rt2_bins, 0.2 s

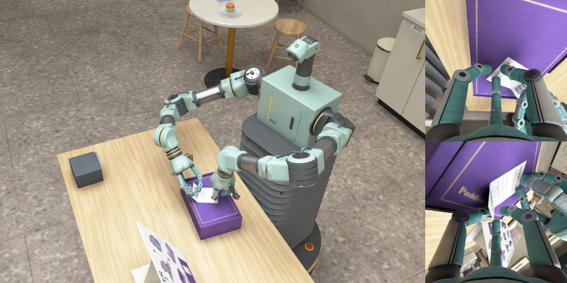R 514 -55 906, -1 74 -67, -1 67 74, 19, tips 0 -17 147, 14 8 147, -17 10 147. L 443 8 894, -3 -20 -98, 93 35 -10, 18, tips 0 18 147, 15 -9 146, -14 -8 147. Base. Camera 1201 770 2127, -51 -54 -67, -75 66 4

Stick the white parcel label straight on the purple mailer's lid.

0 128 126 126 128 128 128 238 128 131 128 126 127 128 130 127 128 128 128 128 128 128 128 221 128 128 128 128 128 128 128 128 128 128 128 128
